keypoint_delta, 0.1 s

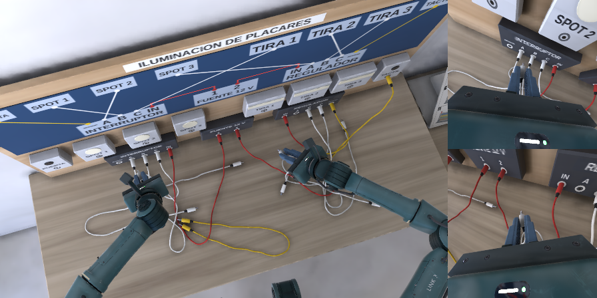R 194 1188 318, -53 71 47, 65 -1 76, 10. L -234 1136 234, -32 74 59, 88 0 47, 11. Base. Camera 1269, 0 96 27, 100 0 0

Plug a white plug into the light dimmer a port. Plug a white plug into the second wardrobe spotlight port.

R514494511525499530516499510 L516479500500496502517496514 B500500500
